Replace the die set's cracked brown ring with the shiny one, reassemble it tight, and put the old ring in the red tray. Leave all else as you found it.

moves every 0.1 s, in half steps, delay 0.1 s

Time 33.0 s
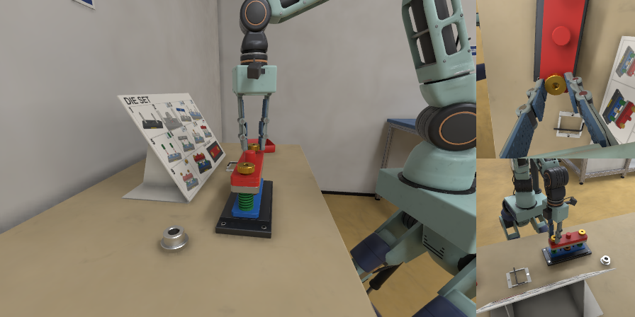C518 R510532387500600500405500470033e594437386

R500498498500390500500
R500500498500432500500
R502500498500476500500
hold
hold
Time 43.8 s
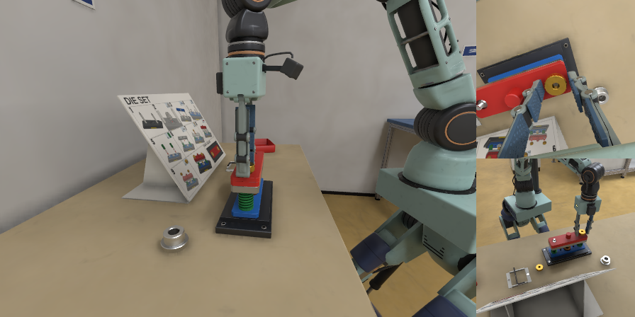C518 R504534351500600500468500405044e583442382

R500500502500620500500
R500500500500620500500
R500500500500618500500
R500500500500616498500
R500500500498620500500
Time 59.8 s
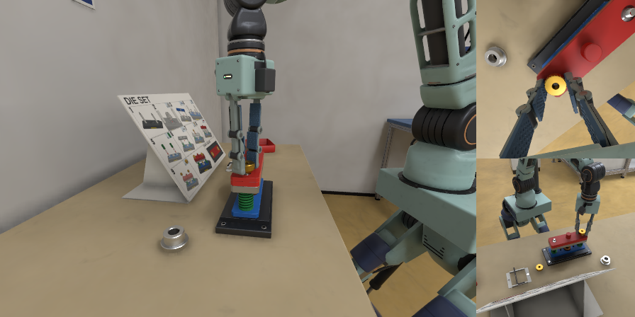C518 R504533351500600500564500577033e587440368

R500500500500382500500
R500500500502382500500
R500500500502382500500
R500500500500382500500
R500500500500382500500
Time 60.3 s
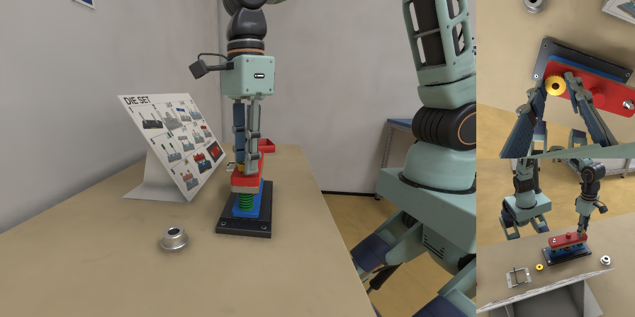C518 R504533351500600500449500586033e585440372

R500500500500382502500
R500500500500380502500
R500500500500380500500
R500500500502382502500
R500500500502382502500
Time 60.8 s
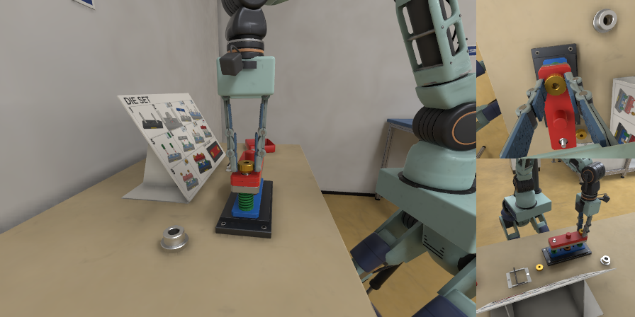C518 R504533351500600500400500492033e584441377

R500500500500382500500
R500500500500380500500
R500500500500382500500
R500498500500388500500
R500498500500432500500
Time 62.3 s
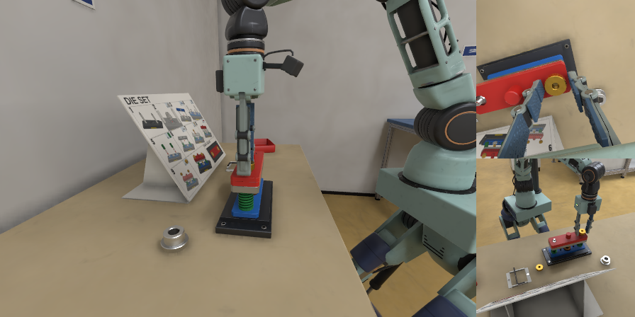C518 R504533351500600500476500403044e583442383

R500500500500614500500
R500500500500618500500
R500500500500618500500
R500500500500620500500
R500500500500618500500
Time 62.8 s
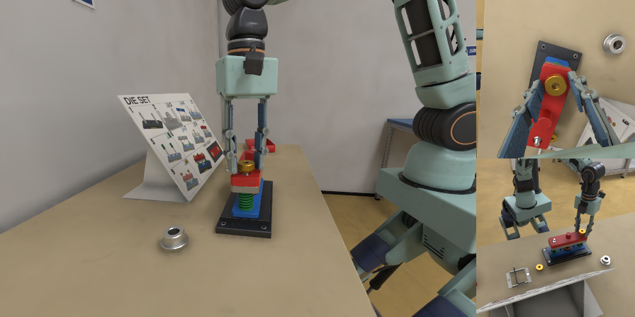C518 R504533351500600500403500475044e584441378

R500500500498618500500
R500500500500618500500
R500500500500618500500
R500500500500618500500
R500500500498620500500
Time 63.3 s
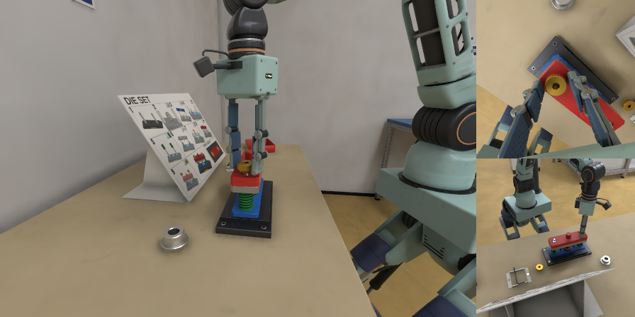C518 R504533351500600500435500576044e586440373

R500500500500618500500
R500500500500616500500
R500500500500618500500
R500500500498618500500
R500500500498618500500
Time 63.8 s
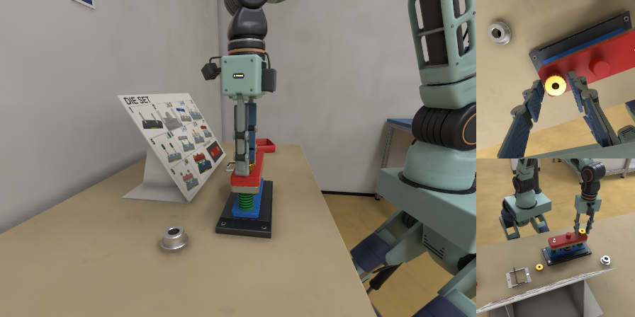C518 R504533351500600500541500591044e586440369

R500500500500616500500
R500500500500618500500
R500500500500620500500
R500500500500618500500
R500500500500608500460
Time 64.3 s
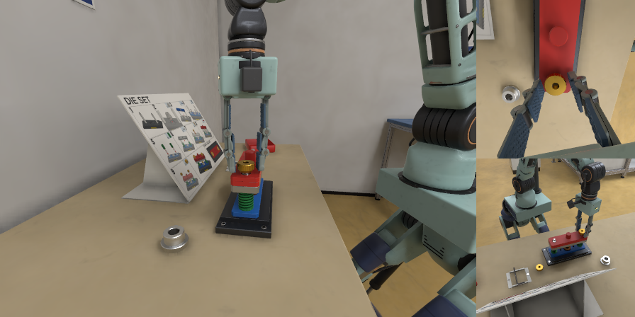C518 R504533351500600500599500514044e587440365

R500500500500568500460
R500500500500524500460
R500500500500504500465
hold
hold
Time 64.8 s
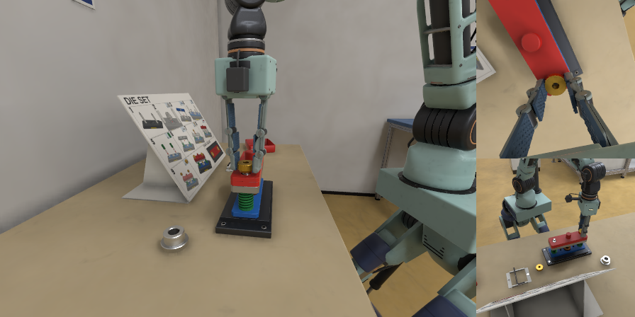C518 R504533351500600500593500462032e588440363

R500500500500490500500
R500500500500450500500
R500500500500406500500
R500500500500386500500
R500500500500380500500
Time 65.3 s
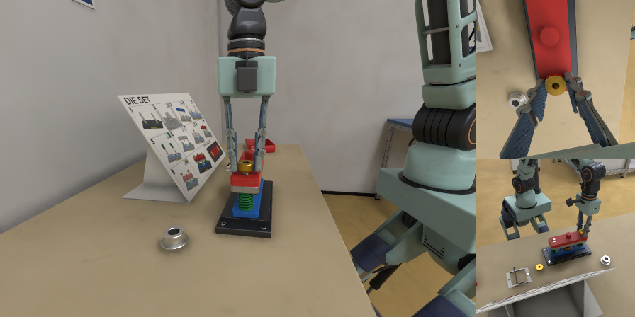C518 R504533351500600500600500509032e587440365

R500500500500382500500
R500498500500382500500
R500498500500382500500
R500498500500382500500
R500498500500382500500
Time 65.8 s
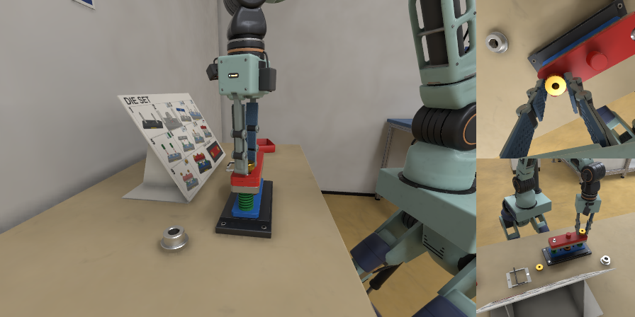C518 R504533351500600500535500593032e586440369

R500498500500380502500
R500498500500382502500e497500522
R500498500500384500500
R500498500500384500500
R500496500500380502500
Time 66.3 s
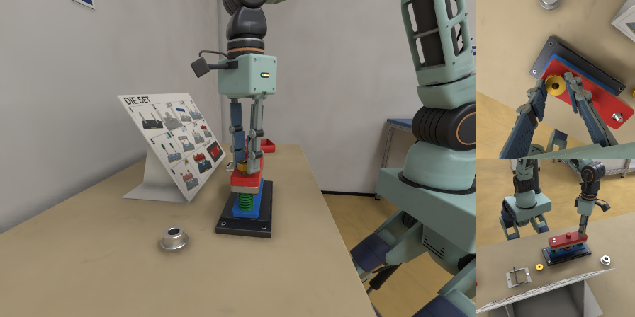C518 R504533351500600500432500573032e585440373

R500496500500380502500
R500496498502382502500
R500496498502382502500
R500496500500380502500
R500496500500382502500
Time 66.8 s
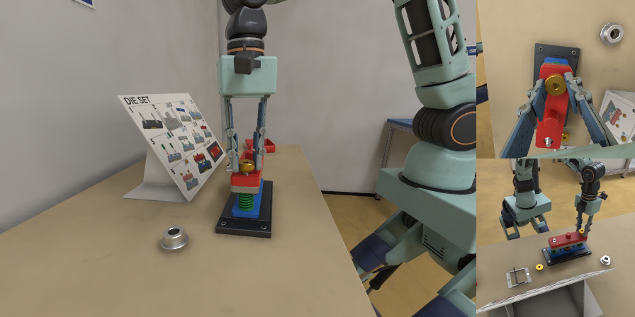C518 R504533351500600500405500469032e584441377

R500496500500384502500
R500496498500382502500
R500498500500390500500
R500500500500432500500
R500500500500476500500
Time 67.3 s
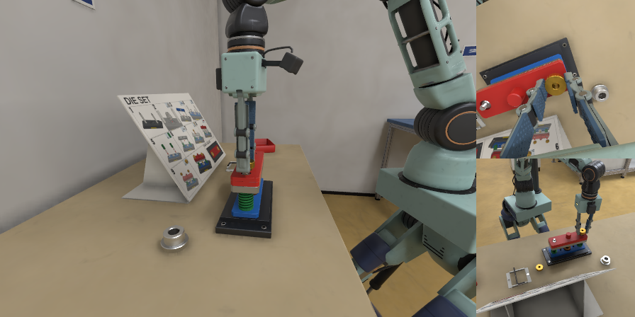C518 R503532351500600500479500402032e583442382

R502500500500496500500
R500500500
R500496500
R500486498500506500500
R501478494500514500500
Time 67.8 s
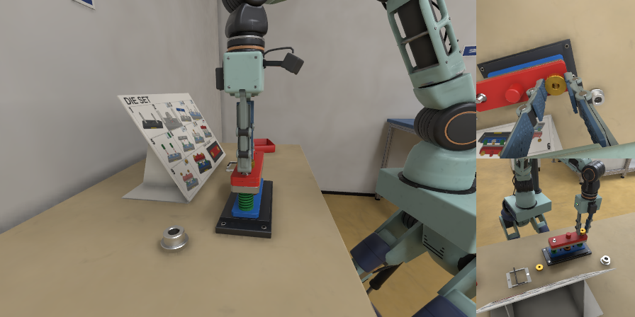C518 R504532351500600500483500401032e583442383

R507478477500534500500
R514488454500556500500
R520510429500570500500
R523534415500574500500
R522556419500578500500
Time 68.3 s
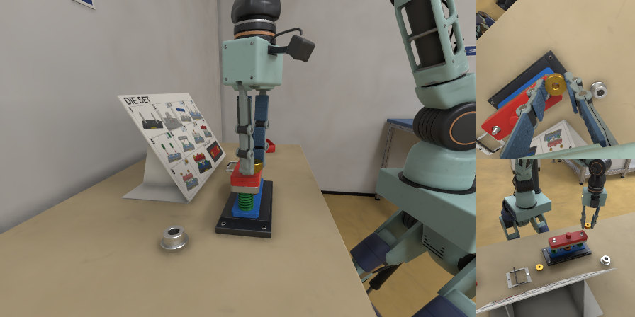C518 R507530339500600500441500420032e584441378

R521570431498584500500
R514586454498582500500
R507594477498572500500
R502590492498546500500
R500576498500520500500
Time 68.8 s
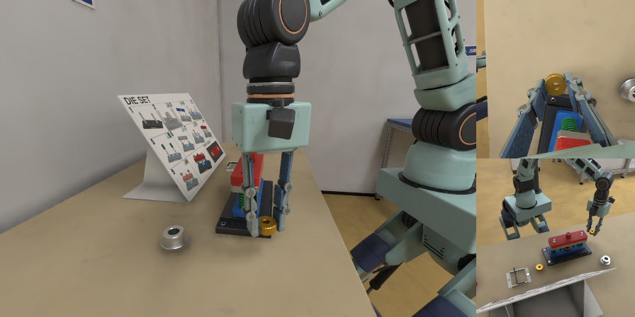C518 R511552326500600500402500478032e578444369

R500550500500506502500
R500528500
R500510502
hold
hold
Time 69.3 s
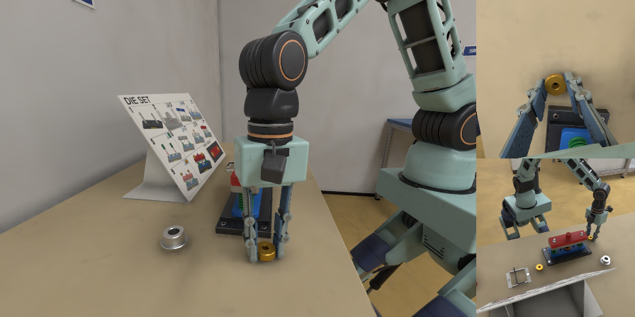C518 R510562326500600500401500483032e574447367

R500502500500500500520
hold
hold
hold
hold
hold
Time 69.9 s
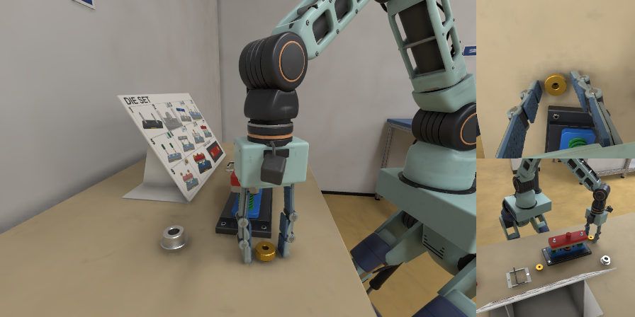C518 R510563326500600500401500483052e574447367

R500492500
R500480500
R500458500
R500432500500504500500
R500412508500508500500
R500408520500512498500
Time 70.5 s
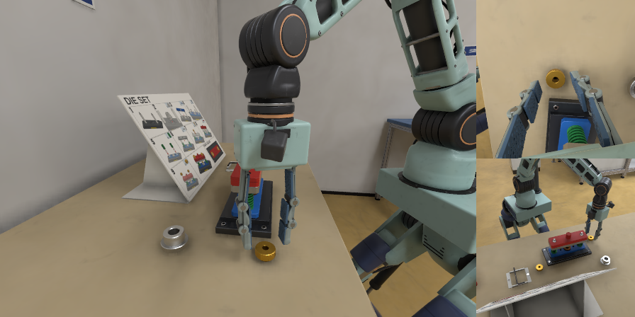C518 R510553326499600500401499484052e578445368

R495416542500516498500
R494432566500518498500
R492450584500518500523
R490460594500516500500
R491466598500516498500
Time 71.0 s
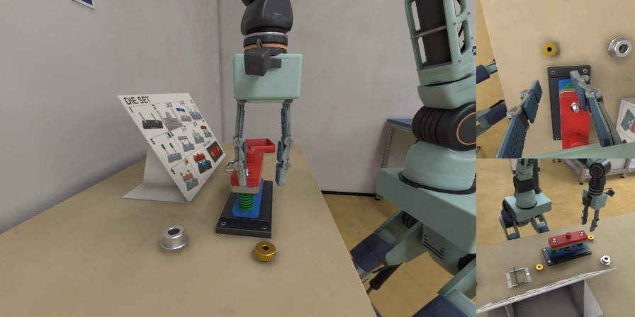C518 R510534337500600499400500497052e587439373

R491468598500516498500
R492476592502514500500
R493486580502514500500
R495502560502512498500
R495516532500510498500
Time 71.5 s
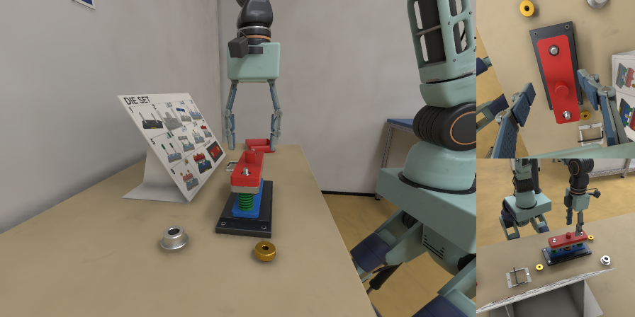C518 R507526365499600499401500513075e592437379

R498520510500506500500
R500512502
hold
hold
hold
R500510498
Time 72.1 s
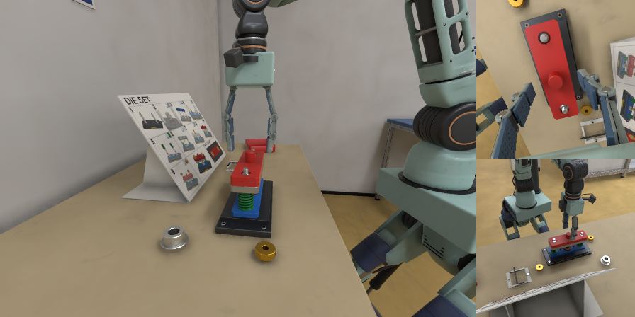C518 R507529369500600499402500518075e591438380

R500522500
R500538500
R500544500
R500536500
R500520500
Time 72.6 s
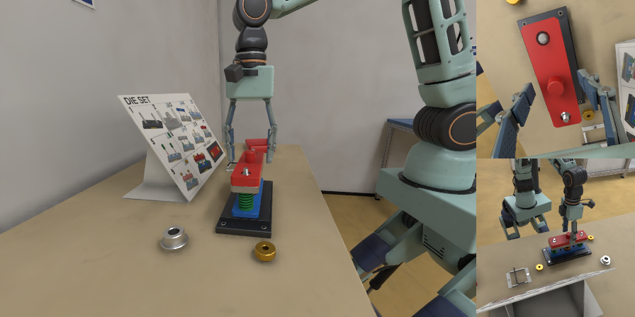C518 R507536369500600499402500517075e589438380

R500508500
hold
hold
R500500500500500500460
R500500500500500500460
R500500500500500500460
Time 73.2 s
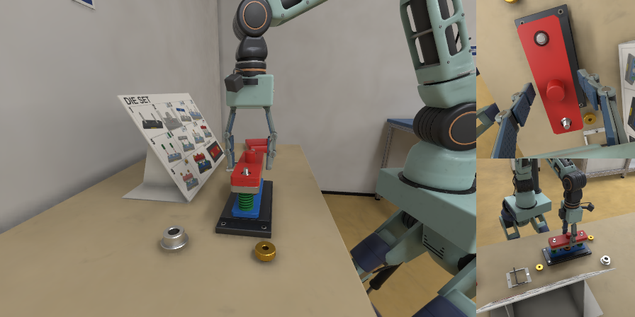C518 R507539369500600499402500517075e589439380

R500500500500500500460
R500500500500500500460
R500500500500500500490
R500500500500500500490
R500500500500500500490
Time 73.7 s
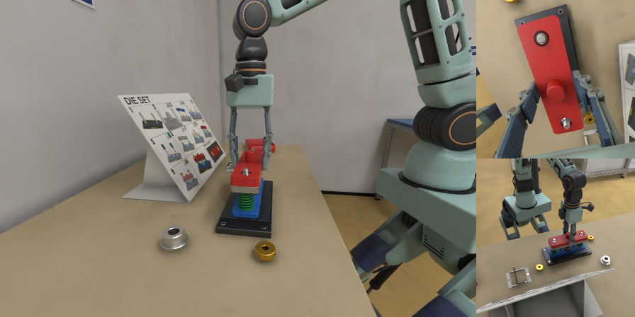C518 R507539369500600499402500517055e589439380

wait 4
R500486500
R500468500
R500438500
R505420503
R527442516
R551480530
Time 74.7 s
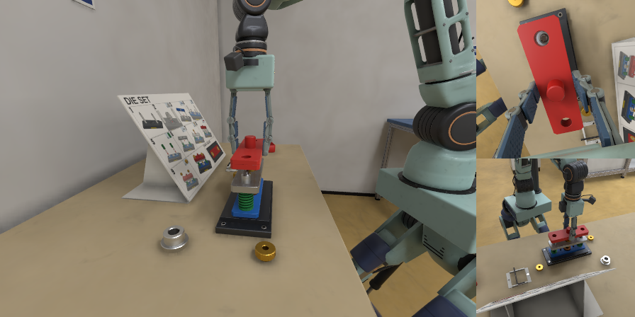C518 R507528369500600499402500517055e592437379

R569516542
R578536546
R583546549502500498500
R581546552
R570548562
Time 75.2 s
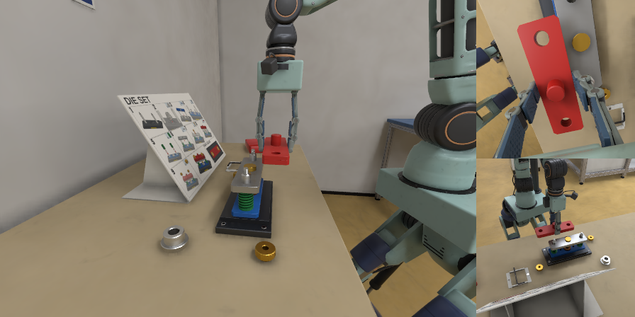C518 R523531379499600499402499517055e608433379

R557546574
R546546582
R540546587
R536544588
R533546581
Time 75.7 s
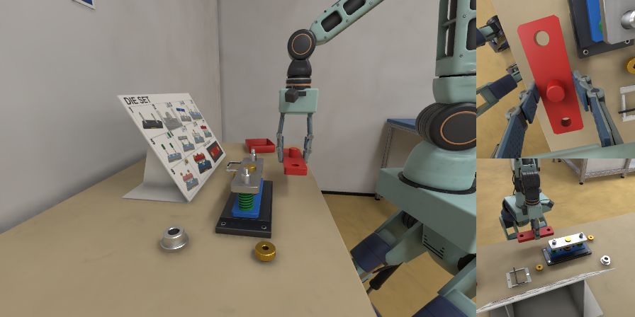C518 R541547400500600499402500517055e613432380

R526554559
R515558536
R507544516
R503526503
R500508498
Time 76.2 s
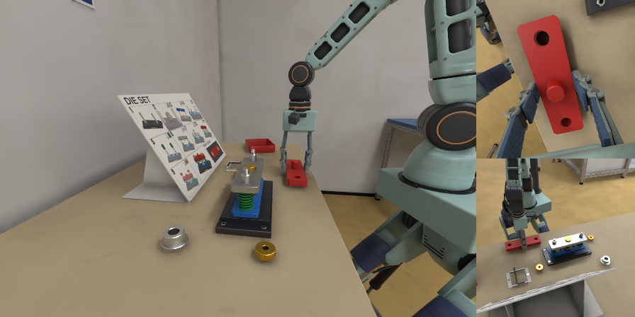C518 R547561414500600500402500518055e606434386

hold
hold
R500504500500500500519
hold
hold
hold
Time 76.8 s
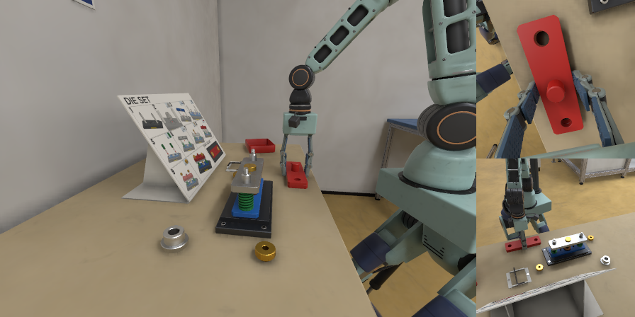C518 R547562414500600500402500518058e605434386

hold
hold
R500492500
R500478500
R498454500
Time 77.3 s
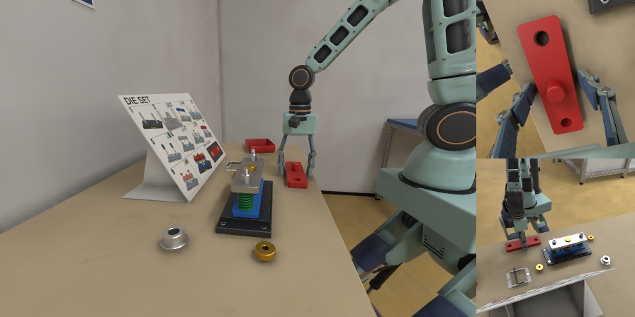C518 R547562414500600500402500518075e606434386

R498426498
R492408490
R478404477
R462418459
R448436439
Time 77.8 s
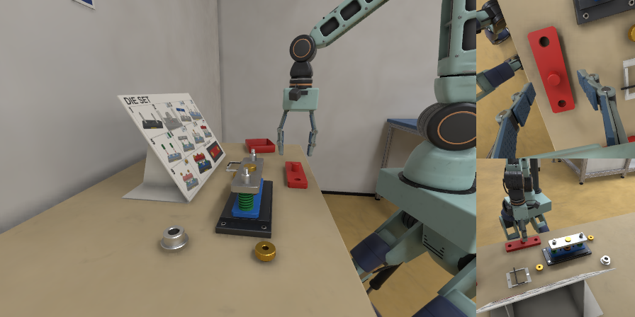C518 R544542412499600500402499518075e616432380

R438456427
R431472421
R430480419
R430480419
R430480419
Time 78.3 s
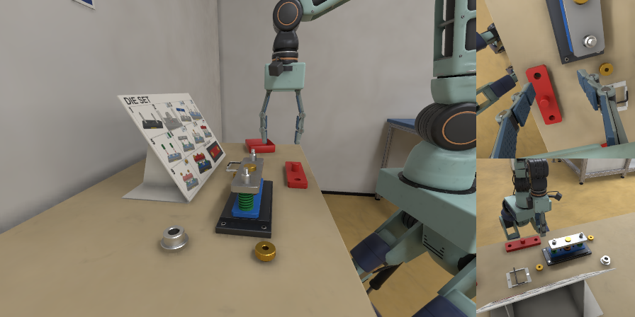C518 R528530393500600501402500518075e610432380

R430480419
R435492424
R443512434
R457528452
R478532477
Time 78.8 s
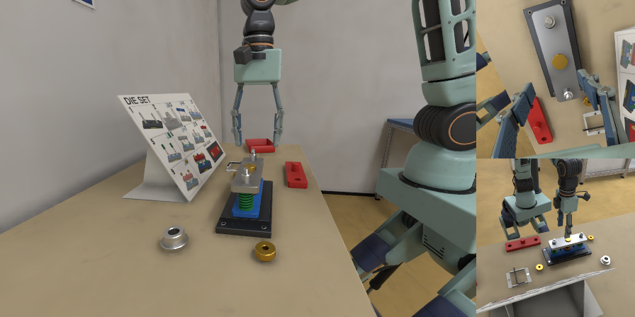C518 R510527372501600501402501518075e594437379

R493524492
R500512500
hold
hold
hold
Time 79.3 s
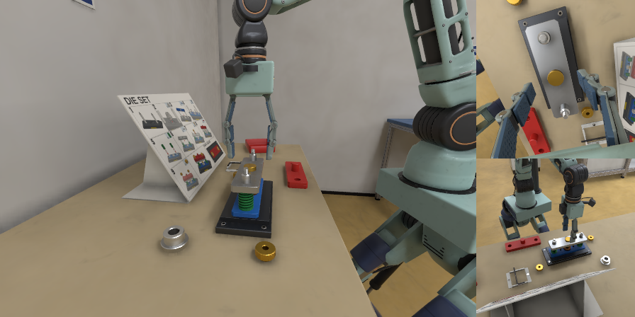C518 R507533369500600500402500517075e590438379

R500510500
R500522500
R500538500
R500544498e488508510
R500536498
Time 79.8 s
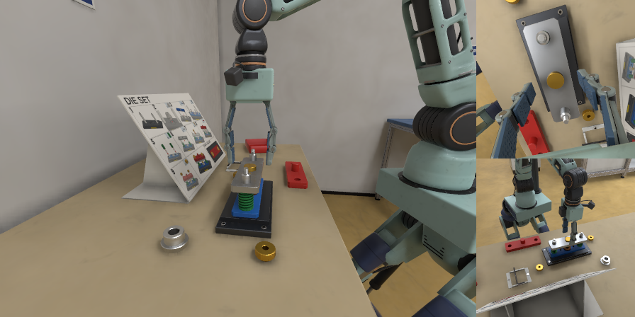C518 R507537369500600500402500517075e589439379

R500522502
R500508500
hold
R500500500
R500500500500500500460
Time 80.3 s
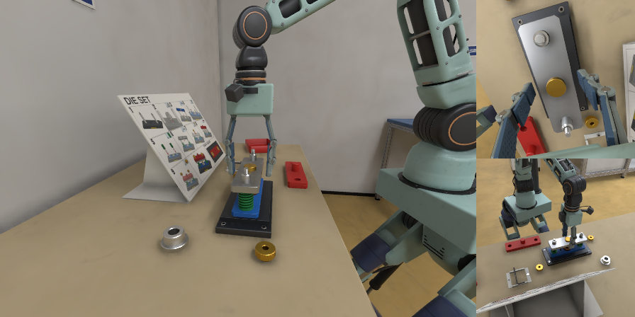C518 R507543369500600500402500517075e587440380

R500500500500500500460
R500500500500500500460
R500500500500500500460
R500500500500500500460
R500500500500500500490
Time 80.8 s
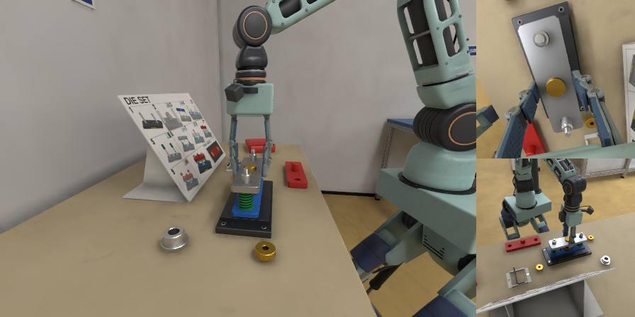C518 R507543369500600500402500517056e587440380

R500500500500500500490
R500500500500500500490
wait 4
R500484500
R500464500
R500432500
R502412498
